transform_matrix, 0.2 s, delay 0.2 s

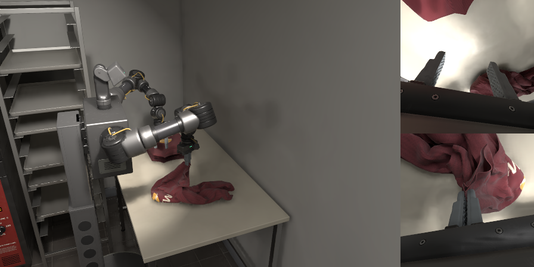R 436 -46 199, 0 0 -100, -88 -47 0, 3. L 370 291 142, -2 -26 -96, 71 -68 17, 70. Base. Camera -16 -1478 1079, 31 85 -43, 94 -34 1
right matrix: 0.468 -0.884 0.004 0.436 -0.884 -0.468 0.003 -0.046 -0.001 -0.005 -1.000 0.199; gripper: 0.003
left matrix: 0.700 0.714 -0.021 0.370 0.686 -0.679 -0.262 0.291 -0.201 0.169 -0.965 0.142; gripper: 0.070
base: 0.000 0.000 0.000

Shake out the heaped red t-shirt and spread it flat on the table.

right matrix: 0.397 -0.918 0.001 0.423 -0.918 -0.397 -0.003 -0.107 0.003 0.000 -1.000 0.235; gripper: 0.000
left matrix: 0.700 0.714 -0.021 0.370 0.686 -0.679 -0.261 0.291 -0.200 0.168 -0.965 0.142
